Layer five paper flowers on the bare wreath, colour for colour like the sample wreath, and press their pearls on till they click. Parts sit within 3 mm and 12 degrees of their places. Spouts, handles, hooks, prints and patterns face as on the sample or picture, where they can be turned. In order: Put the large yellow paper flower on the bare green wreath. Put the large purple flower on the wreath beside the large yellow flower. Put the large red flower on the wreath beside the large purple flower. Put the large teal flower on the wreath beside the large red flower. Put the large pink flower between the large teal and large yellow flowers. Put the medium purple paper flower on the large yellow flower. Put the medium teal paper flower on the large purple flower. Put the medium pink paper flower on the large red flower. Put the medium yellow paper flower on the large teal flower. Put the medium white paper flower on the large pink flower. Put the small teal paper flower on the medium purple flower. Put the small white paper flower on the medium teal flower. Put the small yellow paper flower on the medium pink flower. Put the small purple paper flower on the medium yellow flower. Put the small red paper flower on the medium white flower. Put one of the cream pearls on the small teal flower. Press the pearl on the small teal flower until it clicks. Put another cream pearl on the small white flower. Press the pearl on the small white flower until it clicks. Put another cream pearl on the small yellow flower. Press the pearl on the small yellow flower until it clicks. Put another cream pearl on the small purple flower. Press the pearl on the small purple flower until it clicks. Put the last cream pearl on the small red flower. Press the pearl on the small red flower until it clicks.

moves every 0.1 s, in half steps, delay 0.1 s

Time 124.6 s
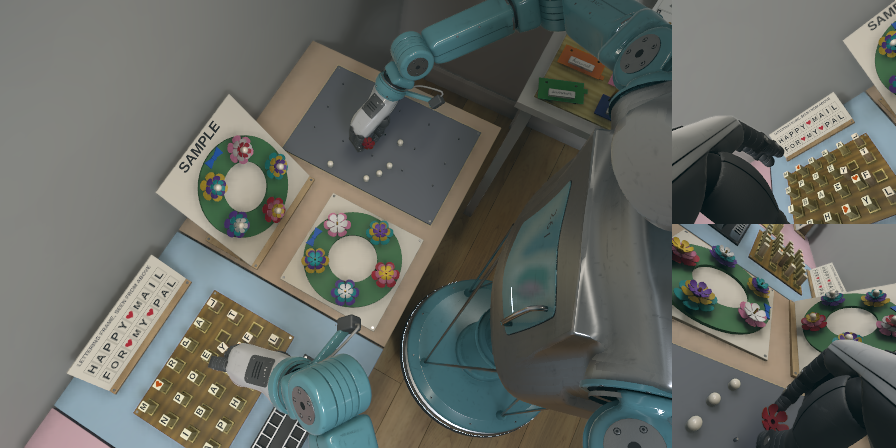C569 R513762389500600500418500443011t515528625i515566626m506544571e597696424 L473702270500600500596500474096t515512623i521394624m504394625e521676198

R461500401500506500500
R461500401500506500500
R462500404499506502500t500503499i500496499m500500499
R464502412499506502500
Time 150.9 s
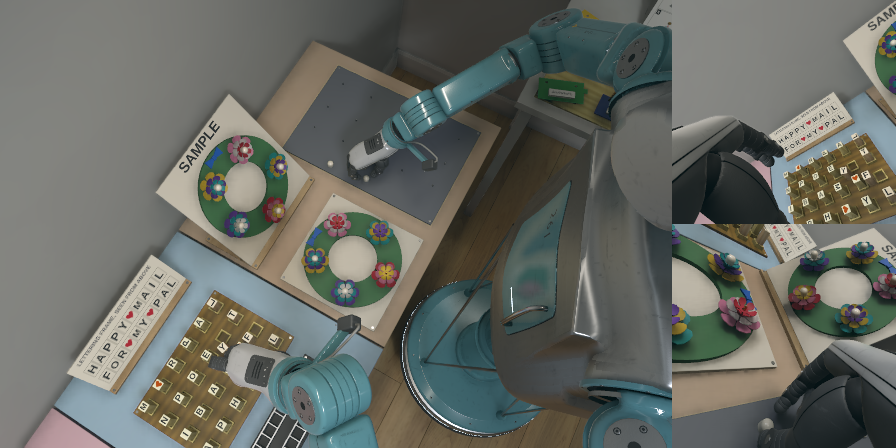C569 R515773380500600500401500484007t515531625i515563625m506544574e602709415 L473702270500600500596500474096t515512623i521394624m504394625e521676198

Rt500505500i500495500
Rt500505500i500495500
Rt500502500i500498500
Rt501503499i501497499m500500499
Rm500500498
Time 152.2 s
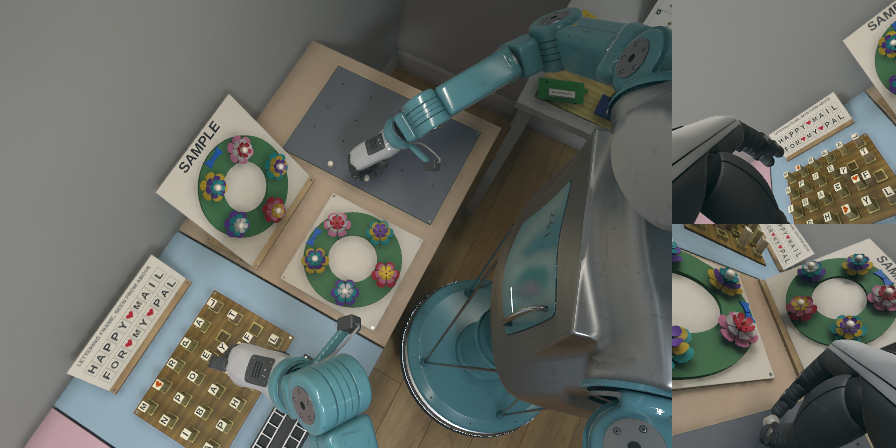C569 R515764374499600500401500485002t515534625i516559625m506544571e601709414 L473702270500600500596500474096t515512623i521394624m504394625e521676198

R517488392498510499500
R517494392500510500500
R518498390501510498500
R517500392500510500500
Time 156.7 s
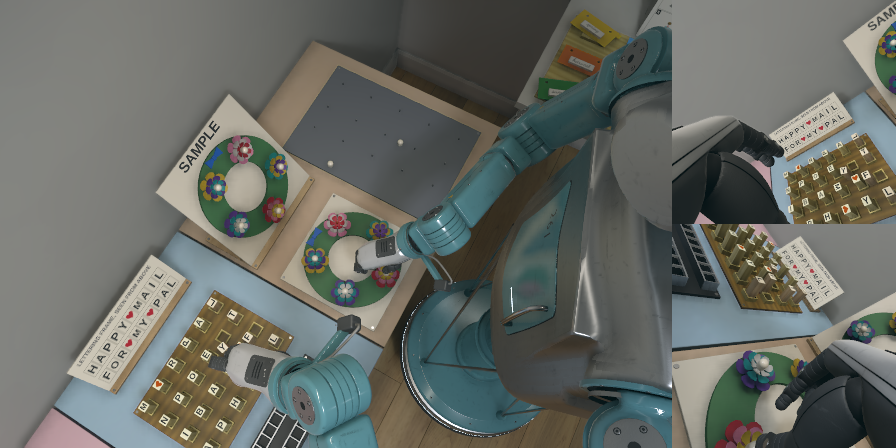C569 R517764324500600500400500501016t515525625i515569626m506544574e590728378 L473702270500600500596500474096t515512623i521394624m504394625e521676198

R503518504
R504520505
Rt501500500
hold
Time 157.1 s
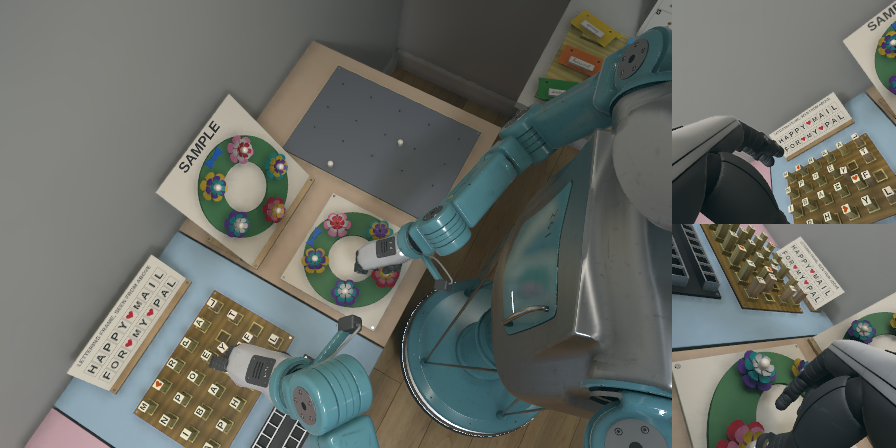C569 R517764324500600499400500501015t515526624i515569626m506544574e591728378 L474702270500600500596500474096t515512623i521394624m504394625e521676198

R501514503t501499500
R499506502
R500498500
R500494500t500499500
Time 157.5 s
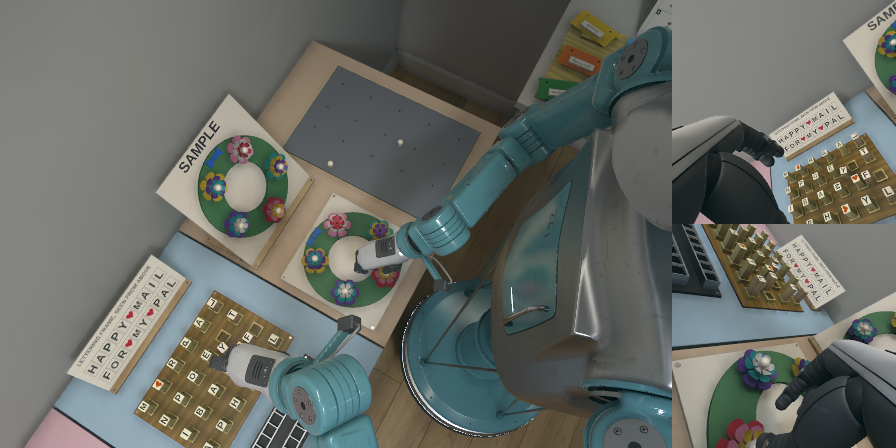C569 R517764324501600500400501501015t515526624i515569626m506544574e590728378 L473702270500600500596500474096t515512623i521394624m504394625e521676198

R500494500
R500496500
hold
hold
R497494510t500502500i500497500
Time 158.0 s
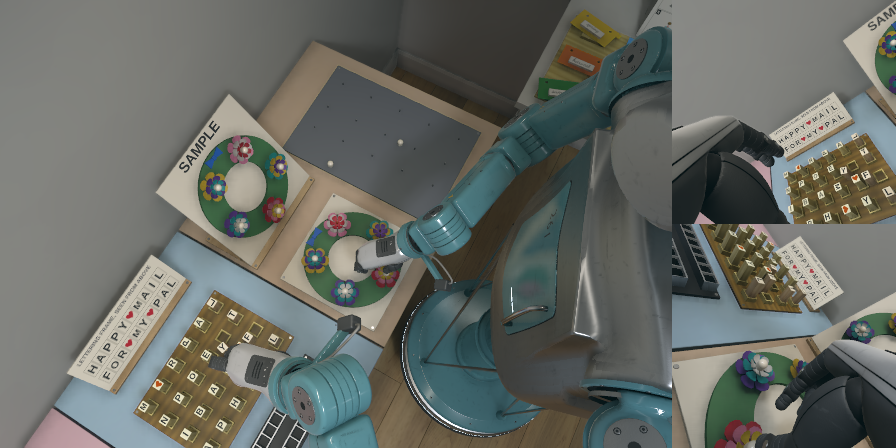C569 R517763324500600500400500501016t515525624i515569626m506544574e590728378 L473702270500600500596500474096t515512623i521394624m504394625e521676198

R493490523500502500500t500503500i500496499
R483492547500504500500t500510498i501489497m500500498
R473494570500506500500t500499500i500499500m500500501e496484547
R468498589500506500500t500505499i500495499m500500499
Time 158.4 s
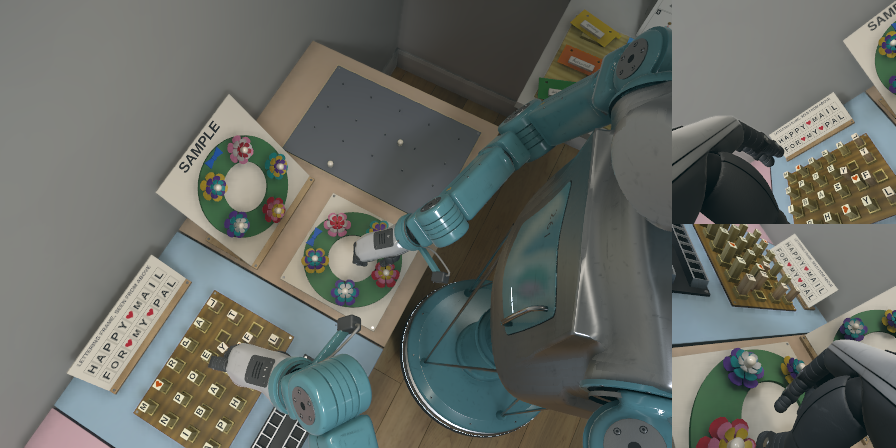C569 R516762329500600500400500502009t515529624i516563624m506544573e590727381 L473702270500600500596500474096t515512623i521394624m504394625e521676198

R465500599500508500500t500498501i500504501m500500501
R465500603500508500500t500503500i500498500
R465500603500508500500t500497501i500504501
R463500603500508500500
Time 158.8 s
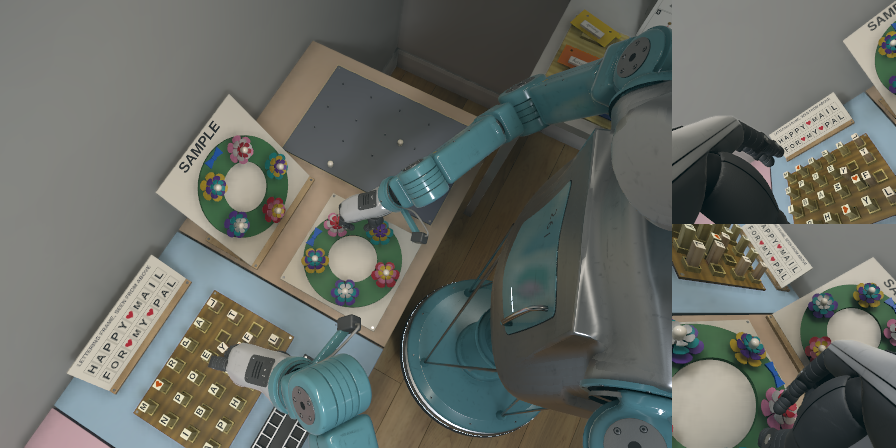C569 R509762349500600500400500508008t515530624i516563625m506544574e590723392 L473702270500600500596500474096t515512623i521394624m504394625e521676198

R463500603500508500500
R464500601500508500500t500499500
R467504600502508501500i499500500
R468510594502506501500
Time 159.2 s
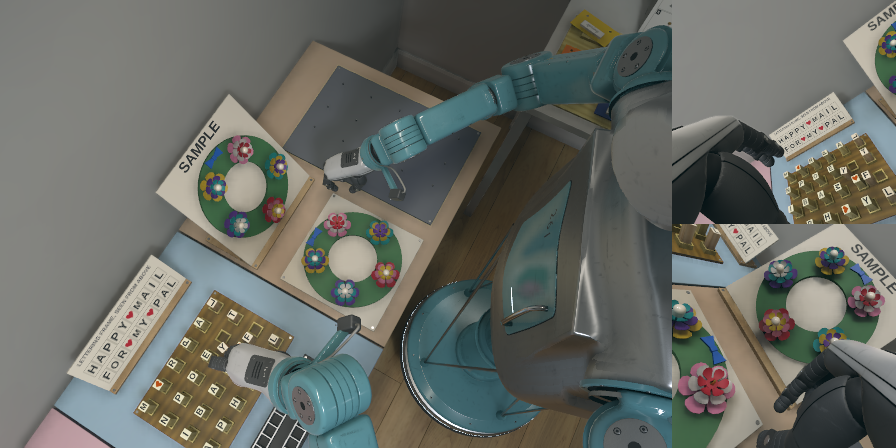C569 R501762370500600499401500513011t515528624i516565625m506544574e590717401 L473702270500600500596500474096t515512623i521394624m504394625e521676198

R472520582500506500500e492480525
R480532557
R489540535500504500500
R494534515
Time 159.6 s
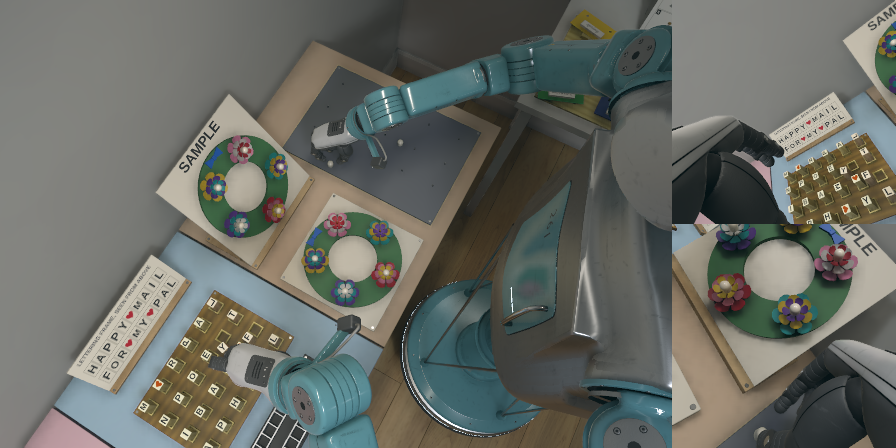C569 R495766387500600500401500517011t515528624i515565625m506544574e589714406 L473702270500600500596500474096t515512623i521394624m504394625e521676198

R498522504
R500512500
hold
hold
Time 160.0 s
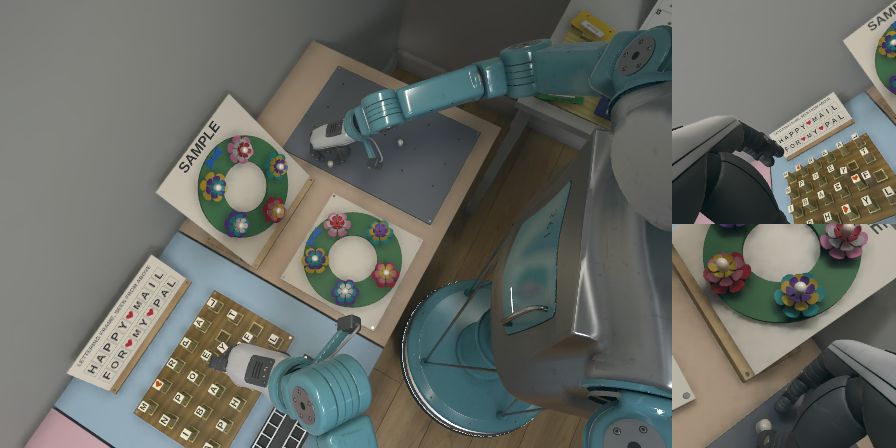C569 R495771389500600500402500518011t515528624i515565625m506544574e588715405 L473702270500600500596500474096t515512623i521394624m504394625e521676198

hold
R498514499t500505500i501495500
R498524499
R498520499i501495500
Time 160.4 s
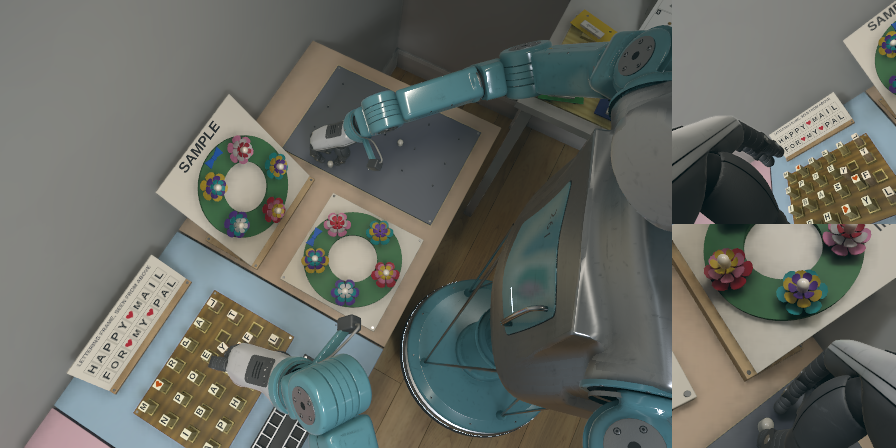C569 R494774389500600500402500518006t515532624i516562625m506544574e588715404 L473702270500600500596500474096t515512623i521394624m504394625e521676198

Rt500504500i500495500
Rt500504500i500496500
Rt499500500i500499500
Rt500501499i500498499m500500499
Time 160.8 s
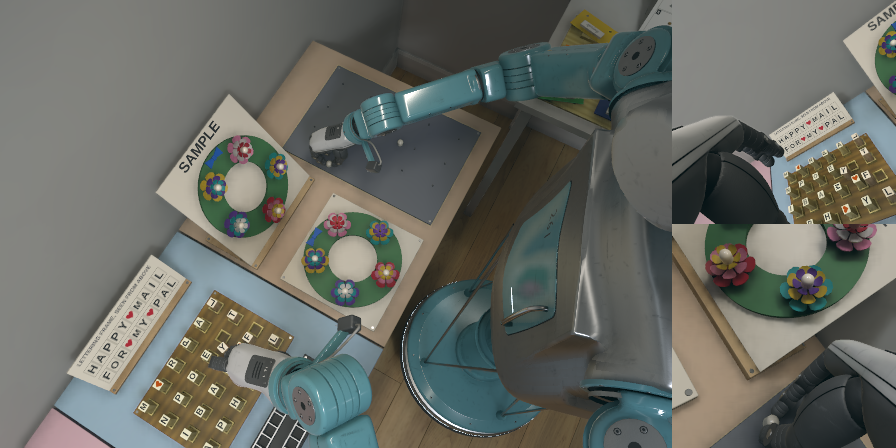C569 R494774389500600500402500518002t515533625i516559626m506544574e588715404 L473702270500600500596500474096t515512623i521394624m504394625e521676198

Rt500502499m500500498
Rt501504499i501496499m500500497
R503502499
R503494499
R504480497
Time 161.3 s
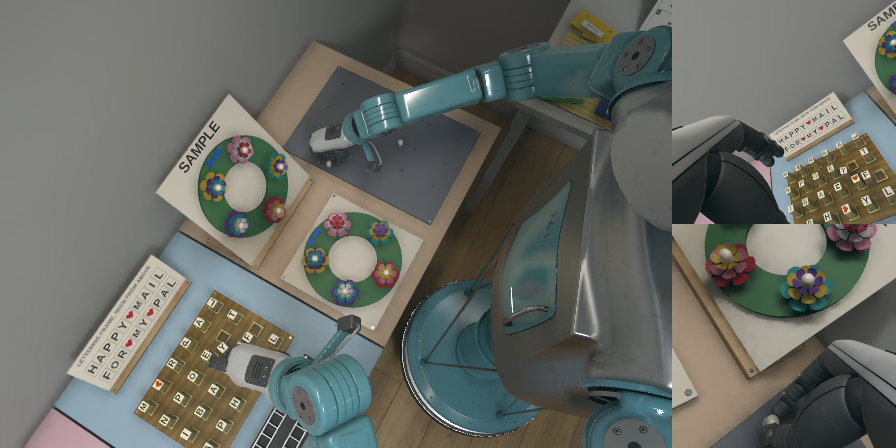C569 R494774389500600500402500518002t516534624i516558626m506544571e588715404 L473702270500600500596500474096t515512623i521394624m504394625e521676198

R508458488500498500500
R515442474500496500500
R532450451500494500500
R544466431500492500500
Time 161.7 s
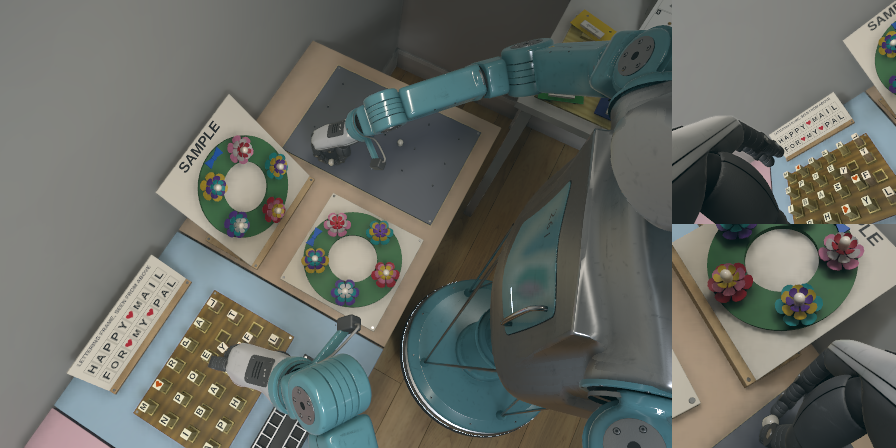C569 R497765385500600500401500517002t516534624i516558626m506544571e590714406 L473702270500600500596500474096t515512623i521394624m504394625e521676198

R552484416500490500500
R554494413500490500500
R554500411500490500500e519518480
R554500413500490500500
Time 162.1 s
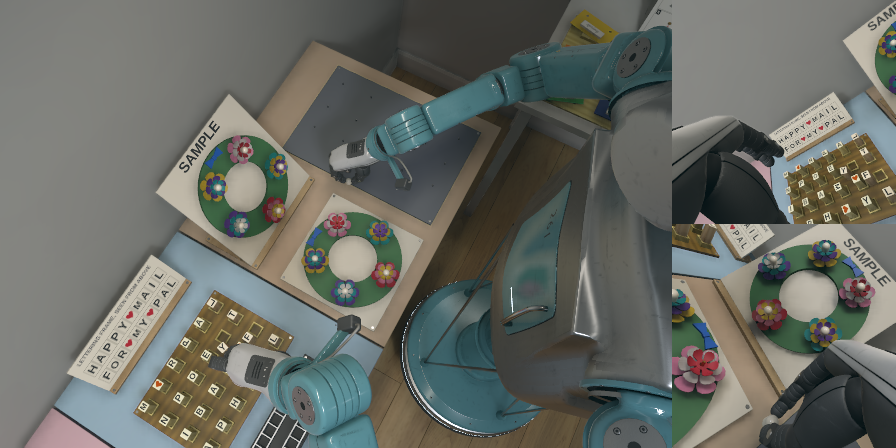C569 R508762368499600500400499510002t516534624i516558626m506544571e596718403 L473702270500600500596500474096t515512623i521394624m504394625e521676198

R550500420499490497500
R544504428499492497500
R535508441500492500500
R528510454500494500500
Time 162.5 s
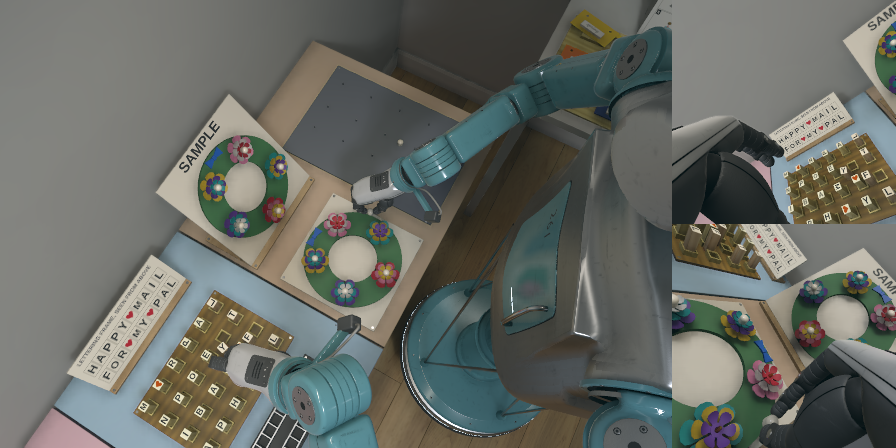C569 R517762352500600500400500503002t516534624i516558626m506544571e598722397 L473702270500600500596500474096t515512623i521394624m504394625e521676198

R518512473
R509512487498498499500
R502508496
hold
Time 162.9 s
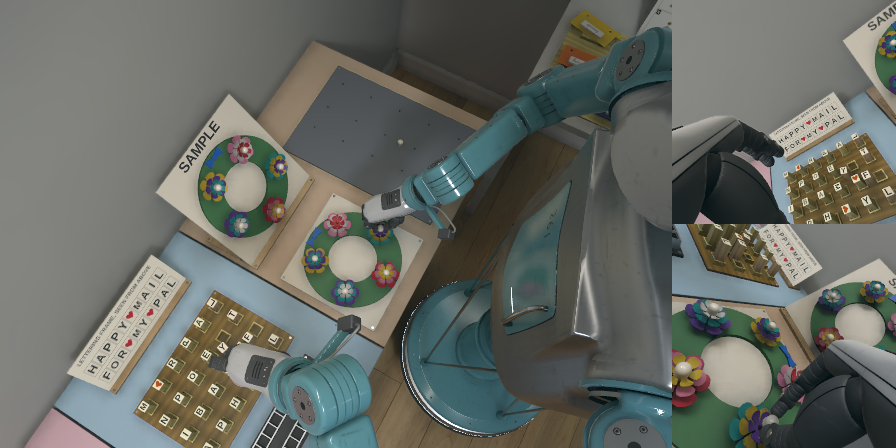C569 R521764346500600500400500501002t516534624i516558626m506544571e600723395 L473702270500600500596500474096t515512623i521394624m504394625e521676198

hold
hold
R500502500
R499504502
R499506502
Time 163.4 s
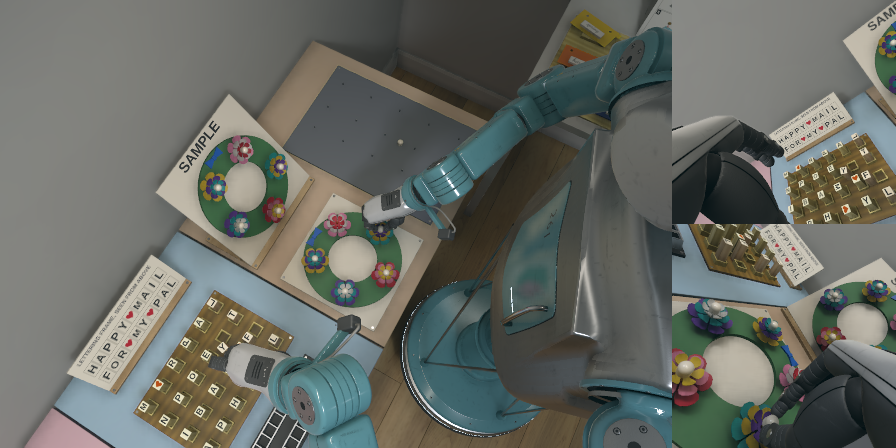C569 R521765347500600500400500501002t516534624i516558626m506544571e600723395 L473702270500600500596500474096t515512623i521394624m504394625e521676198

R500506500
R500504500
R500504500
hold
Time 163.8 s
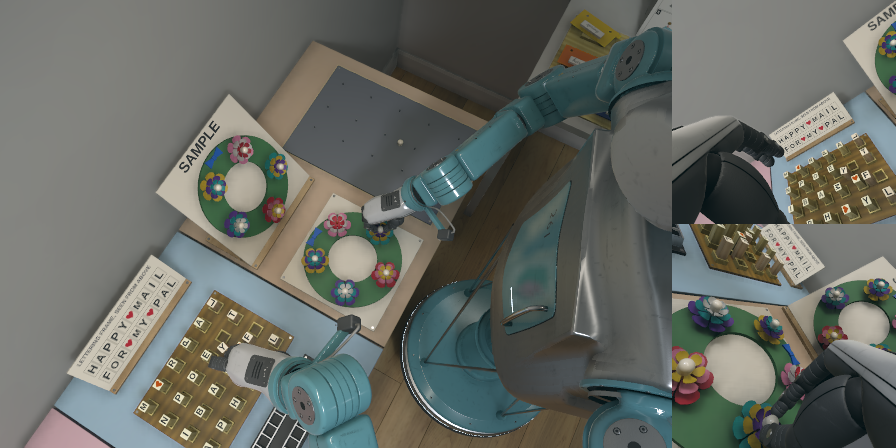C569 R521766347500600499400500501002t516534624i516558626m506544571e600723395 L473702270500600500596500474096t515512623i521394624m504394625e521676198

hold
hold
Rt500502500i500498500
R500498500t501500500i500499500
Rt500499500i500501500
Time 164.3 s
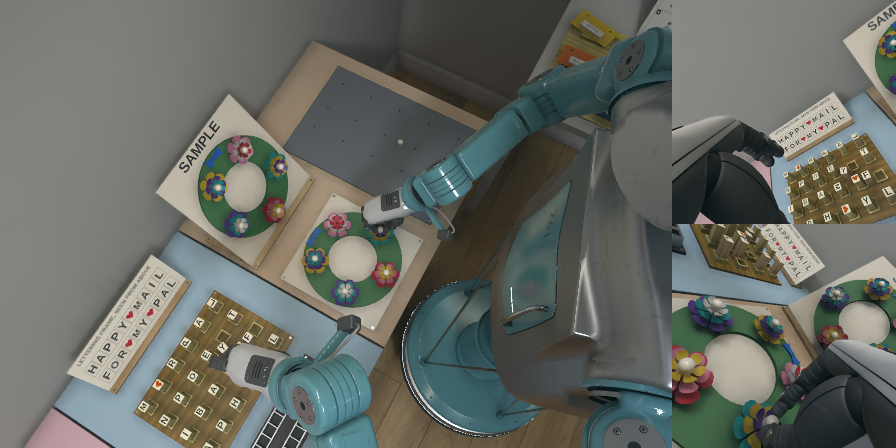C569 R521766347500600499400500501003t516533625i516559626m506544571e600723395 L473702270500600500596500474096t515512623i521394624m504394625e521676198

R500496500t500498500i500502500
R500494500t500498500i500503500
R500494500t500497500i500503500
R497492501t500493500i500508500m500500501
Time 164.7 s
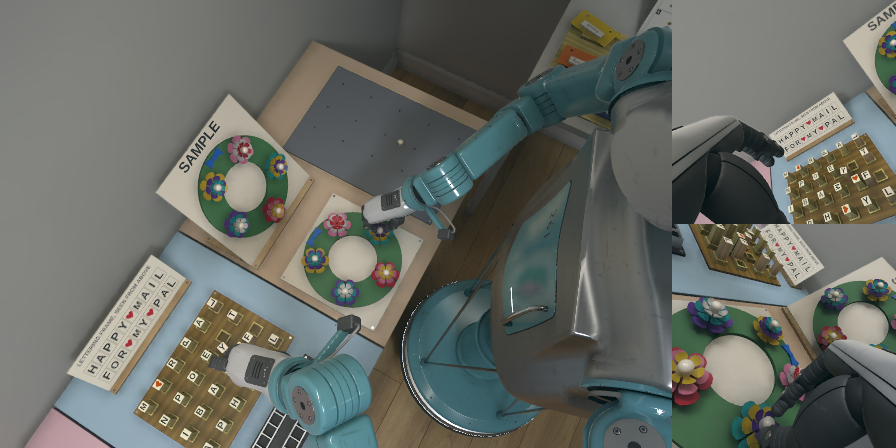C569 R521765347500600500400500501006t516531625i516561626m506544571e600723395 L473702270500600500596500474096t515512623i521394624m504394625e521676198

R493490501t499495500i499507500m500500502
R486492497
R481494497t500499500m500500502
R479498498
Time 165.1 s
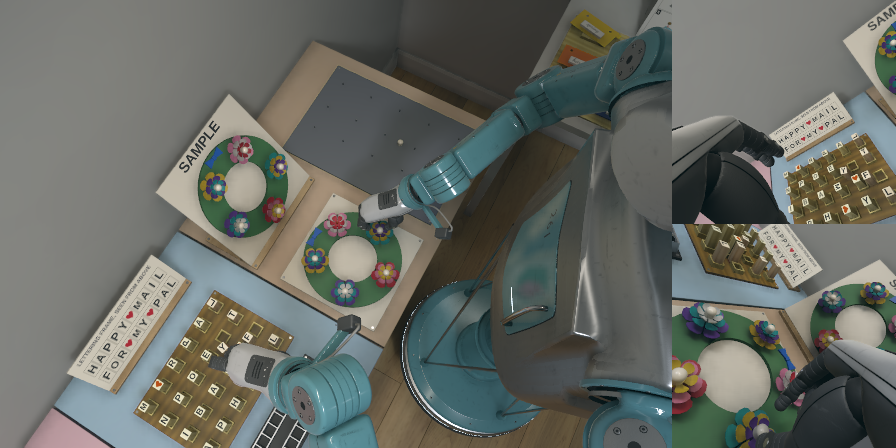C569 R518763346500600499400500501015t515526625i515568626m507544573e598723395 L473702270500600500596500474096t515512623i521394624m504394625e521676198

R478500500
hold
R496500500
hold
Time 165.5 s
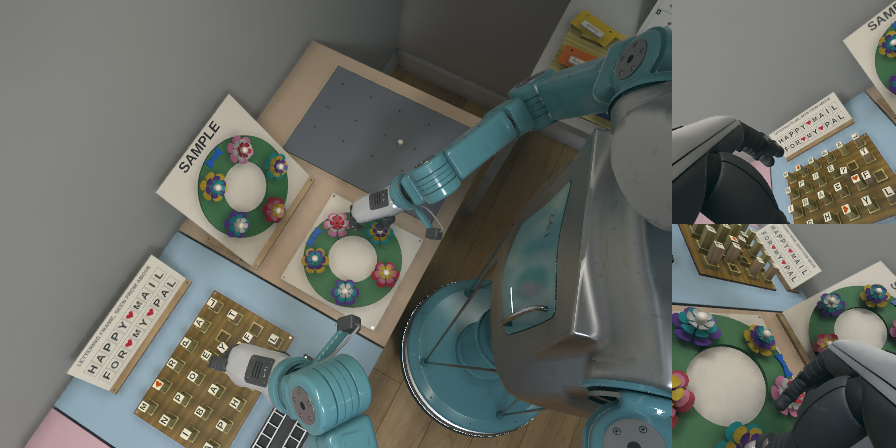C569 R515763346500600500400500501015t515526625i515568626m507544574e595723394 L473702270500600500596500474096t515512623i521394624m504394625e521676198

hold
R500506500
R500510500
R502512501
R501512503
R503516504
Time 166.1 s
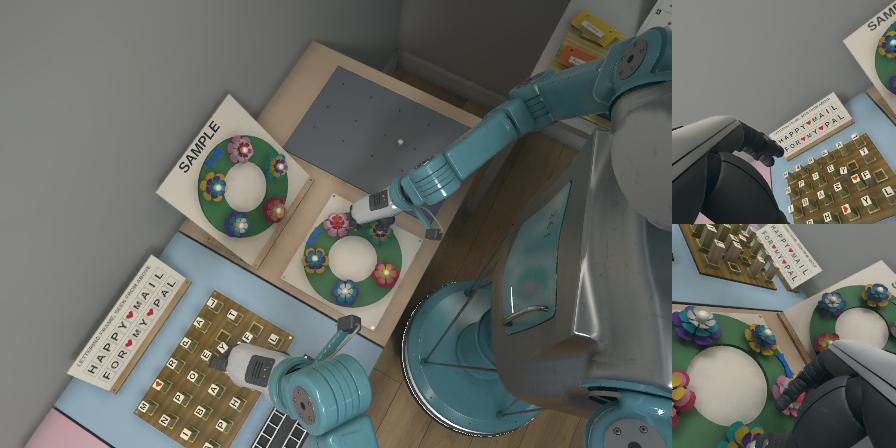C569 R515764346500600499400500501015t515525625i515568626m507544574e596723394 L473702270500600500596500474096t515512623i521394624m504394625e521676198

R503520504
R504522505
R504520505
R503514504
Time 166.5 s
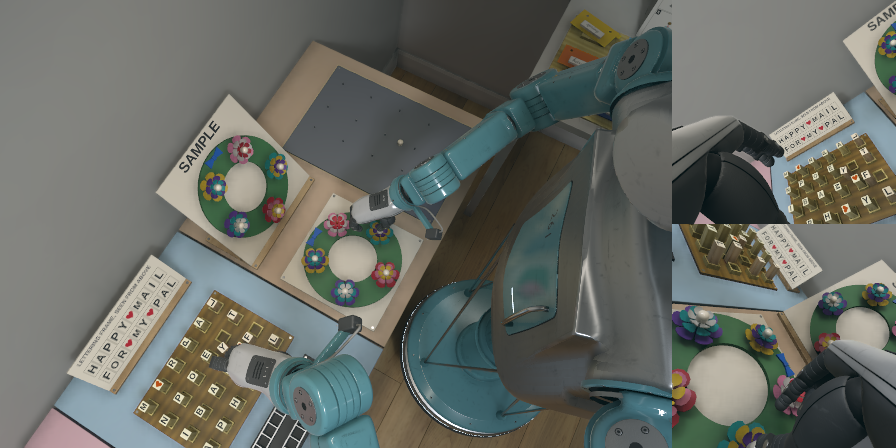C569 R515764346500600499400500500015t515525624i515568626m507544574e596723394 L474702270500600500596500474096t515512623i521394624m504394625e521676198

R499506502
R500500500
R500494500
R500494500
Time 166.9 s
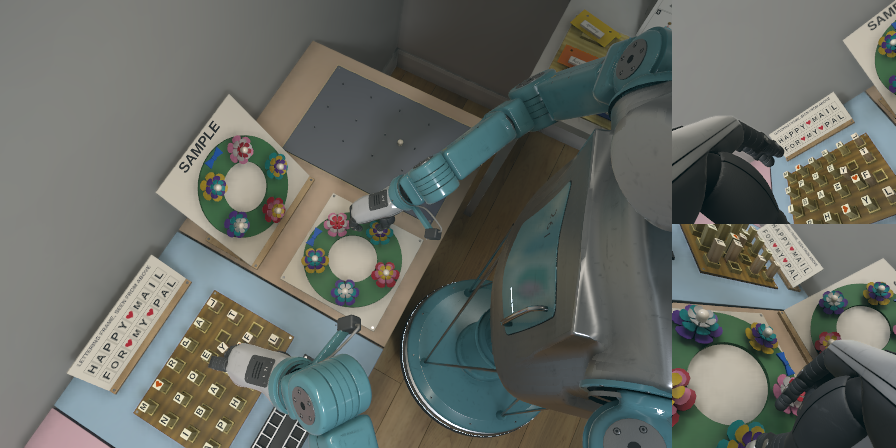C569 R515764347501600499400501501015t515526624i515568626m507544574e595724393 L473702270500600500596500474096t515512623i521394624m504394625e521676198

hold
R500498500502500501500
hold
hold
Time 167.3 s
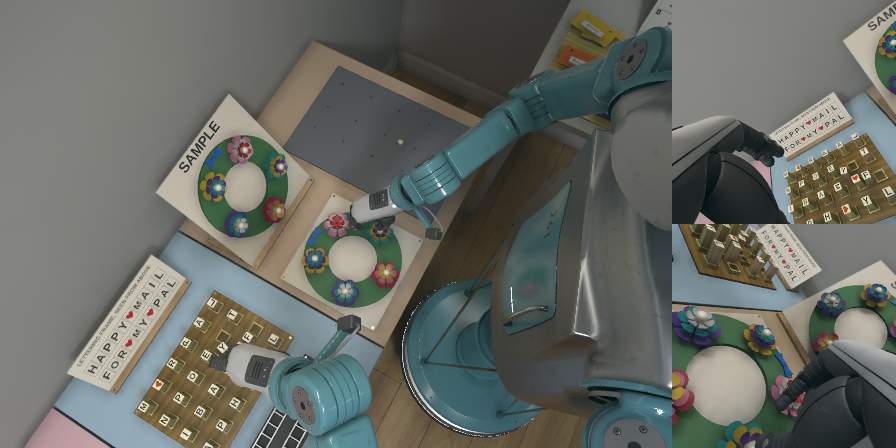C569 R515763347500600500400500501015t515525625i515568626m507544574e595724393 L473702270500600500596500474096t515512623i521394624m504394625e521676198

R503496508t500503499i500496499
R509492522500502500500t500507498i500492498m500500499
R517492549500506500500t500502500i500498500m500500501e522482540
R523494573500508500500t500504499i500496499m500500499
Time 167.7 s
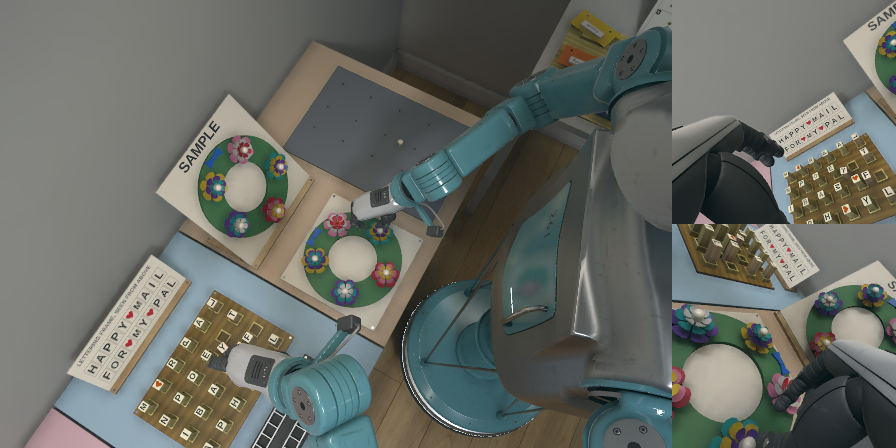C569 R516762350500600500400500502008t515530623i515563625m507544573e598722397 L473702270500600500596500474096t515512623i521394624m504394625e521676198

R530496592500508500500t500508498i501492498m500500497
R535498599500508500500t500499501i500502501m500500501
R536500601500508500500
R536502601500510500500i499506501
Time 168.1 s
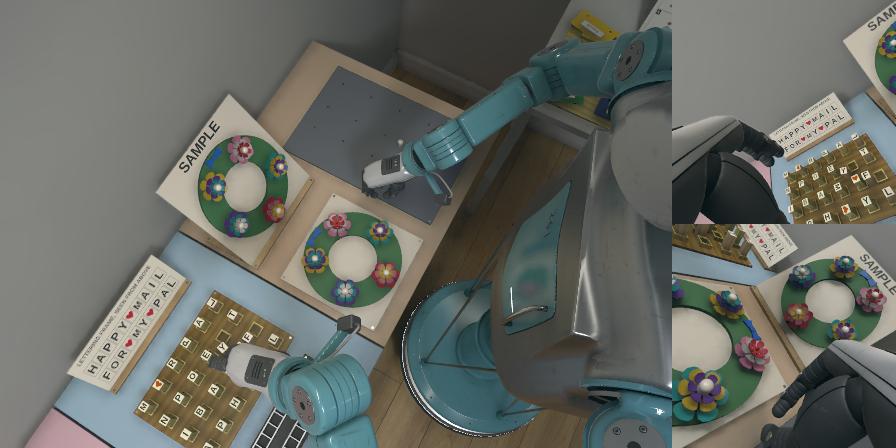C569 R522762366500600500400500507002t515534623i516559624m507544572e606716408 L473702271500600500596500474096t515512623i521394624m504394625e521676198

R535502603500510500500
R534504600500510500500t500499500
R532510595500508500500
R530520583500508500500
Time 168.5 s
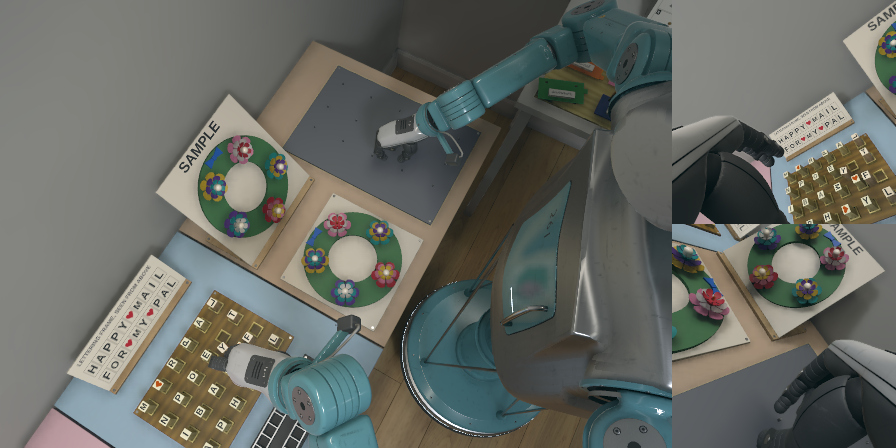C569 R530762390500600500401500515010t515529624i515565625m507544575e620700421 L473702270500600500596500474096t515512623i521394624m504394625e521676198

R521532560
R511540535501504498500
R505534516e499504497
R503522504
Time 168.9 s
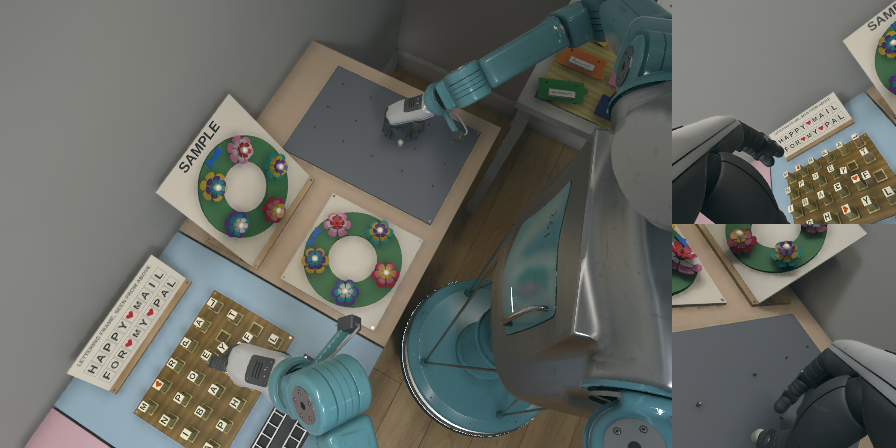C569 R534769401500600500402500518010t515529624i515565625m507544575e623698423 L473702270500600500596500474096t515512623i521394624m504394625e521676198

R500510500
R500504500
hold
hold
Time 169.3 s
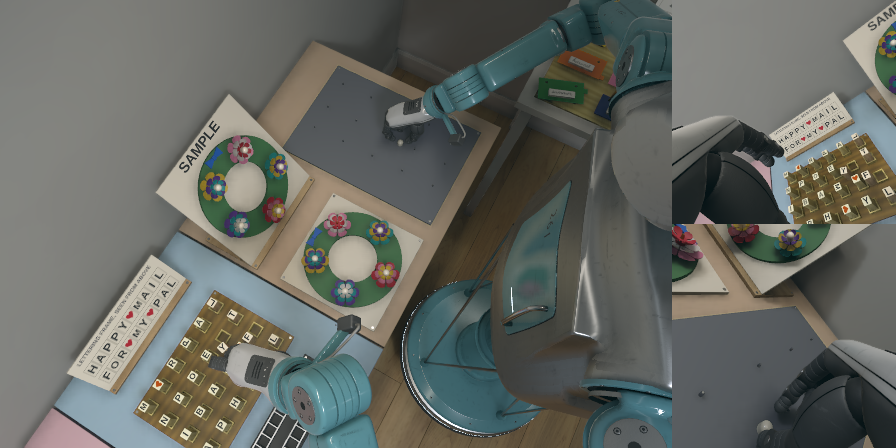C569 R534771402500600500402500518010t515529624i515565625m507544575e622698423 L473702270500600500596500474096t515512623i521394624m504394625e521676198

R500514500t500505500i500496500
R499526502
R499520502t500505500i501496500
Rt500505500i501496500
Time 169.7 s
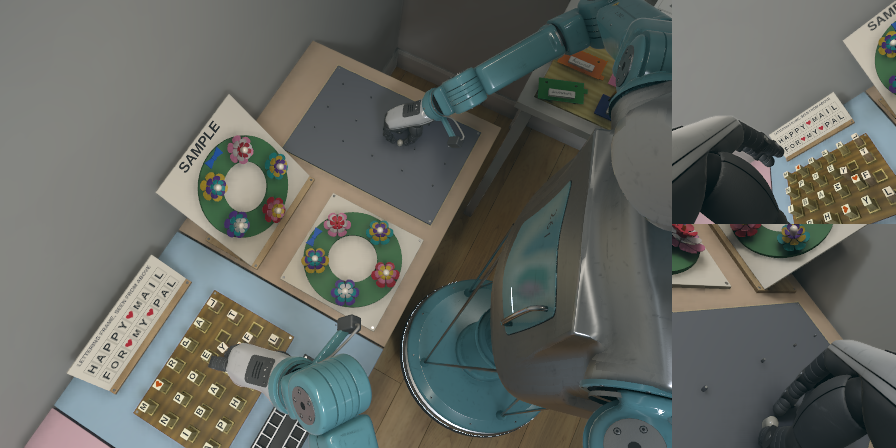C569 R534774402500600500402500518005t515532625i515561625m507544575e622700421 L473702270500600500596500474096t515512623i521394624m504394625e521676198

R502504501t500505500i501496500
Rt500506499i500496500
Rt500504499i500498499m500500499
Rm500500497
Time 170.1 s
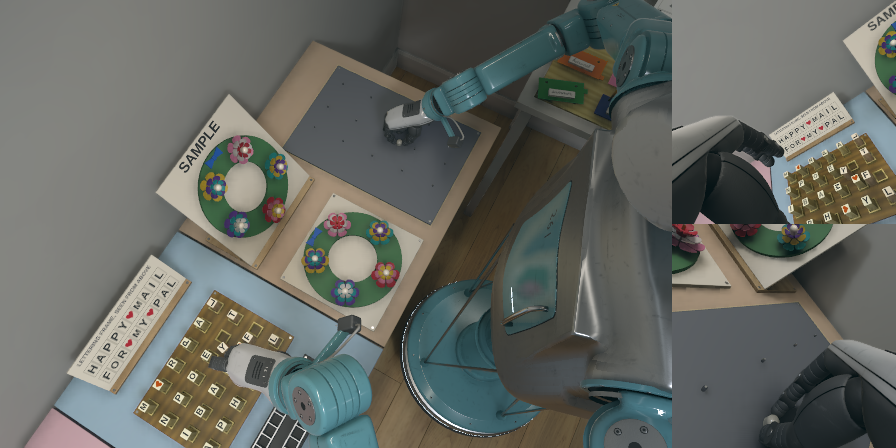C569 R534774402500600500402500518002t515534625i516559626m507544575e622700421 L473702270500600500596500474096t515512623i521394624m504394625e521676198

hold
R500502500t500503499m500500497
R500494500
R499480497
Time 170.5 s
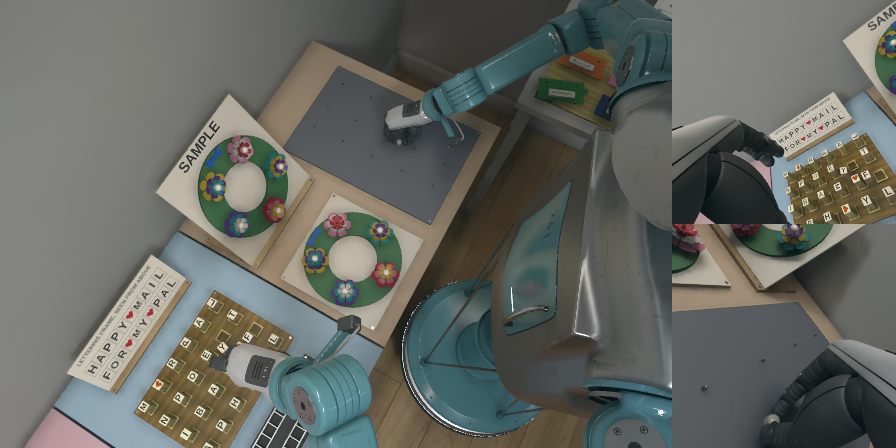C569 R534774402500600500402500518002t515535625i516560625m507544571e622699422 L473702270500600500596500474096t515512623i521394624m504394625e521676198

R493458487499498502500
R482442473
R464450452500496500500
R450466432500492500500
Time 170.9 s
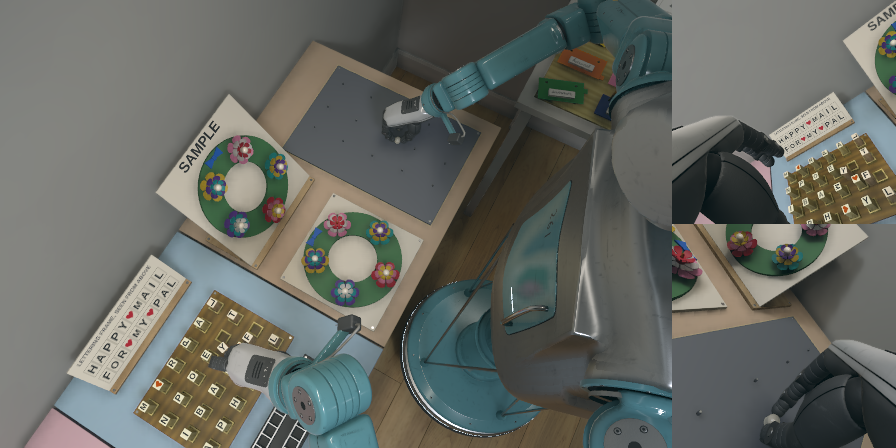C569 R530764396500600500401500517002t515535625i516560625m507544571e619699422 L473702270500600500596500474096t515512623i521394624m504394625e521676198

R441482418500490500500
R440492415500492500500
R440498415500492500500
R441500414500492500500
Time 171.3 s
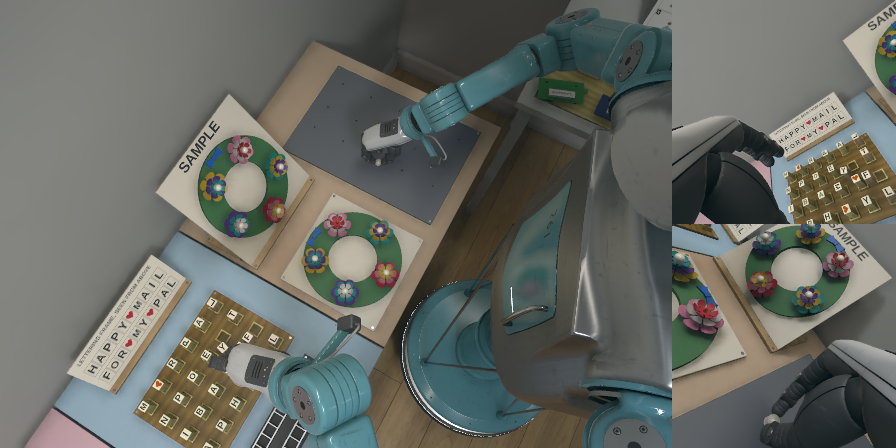C569 R519762381500600500401500511002t515535625i516560625m507544571e610709416 L473702270500600500596500474096t515512623i521394624m504394625e521676198

R440500415500492500500
R440500415500490500500
R443502422500492500500e432520449
R451504430500494500500
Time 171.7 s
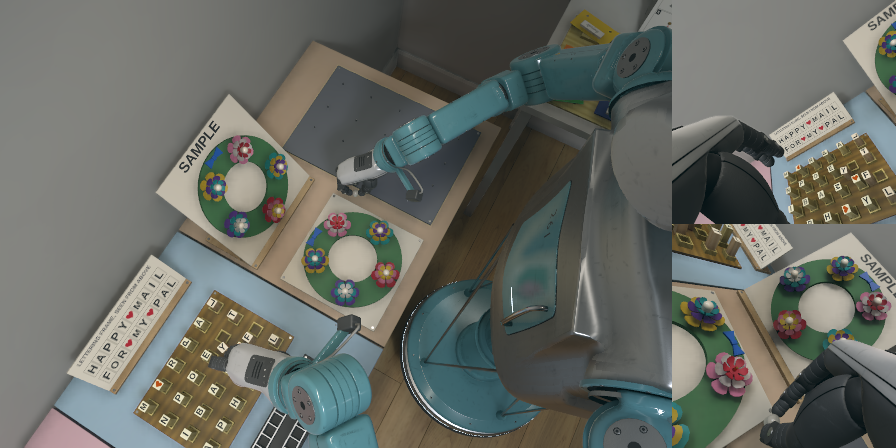C569 R505762361500600500400500504002t515535625i516560625m507544571e591718401 L473702270500600500596500474096t515512623i521394624m504394625e521676198

R461506444499494502500
R471508456499494502500
R482512473
R491512487
